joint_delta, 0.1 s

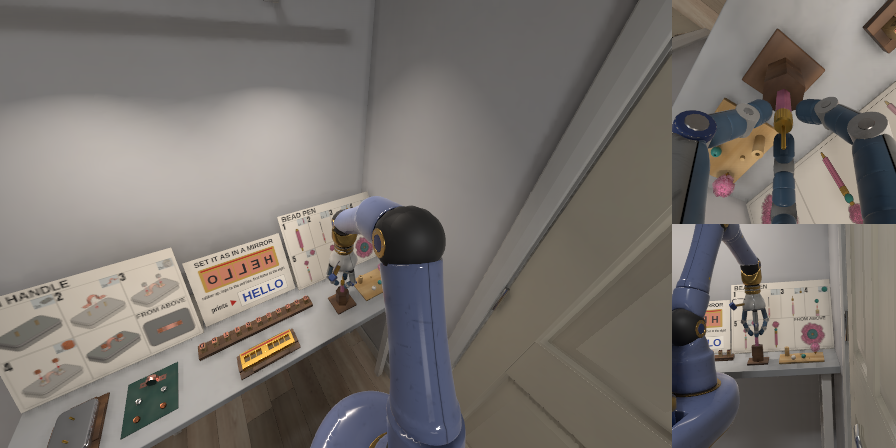R joints 4 28 8 98 -4 53 -23, 533 21 117, 1 1 -100, 88 48 1, 23, tips 0 -19 146, 17 10 147, -17 10 146. Torso joints 538. Base. Camera 26 136 729, 80 -14 -58, -18 -98 0

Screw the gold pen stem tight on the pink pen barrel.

R546504560498466506256501t500500500i500500500m500500500
